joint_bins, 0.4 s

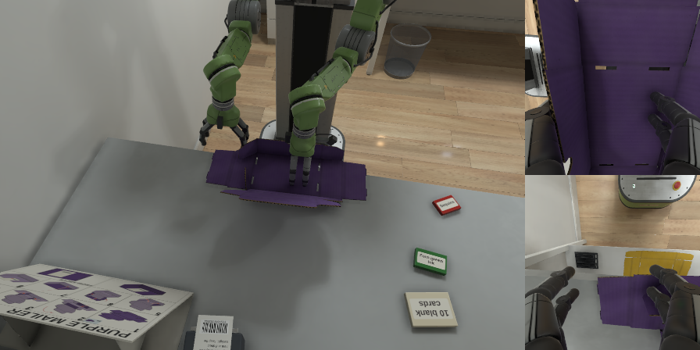R joints -3 -19 53 68 132 123 46, 468 -200 839, 6 -9 -99, -5 99 -9, 106, tips 19 -61 147, 18 61 146, -18 60 147, -18 -61 147. L joints -20 10 17 75 44 -126 -113, 503 45 815, 2 0 -100, 100 5 2, 106, tips 19 61 147, 18 -61 146, -18 -60 147, -18 63 146. Torso joints 752. Base. Camera 1117 86 1643, -55 -14 -82, -20 98 -3

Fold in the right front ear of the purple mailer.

110 162 114 105 129 125 147 215 128 128 128 128 128 128 128 128 127 128 128 128 128 128 128 128 128 128 128 212 128 128 128 128 128 128 128 127 128 128 127 128 128 128 128 128
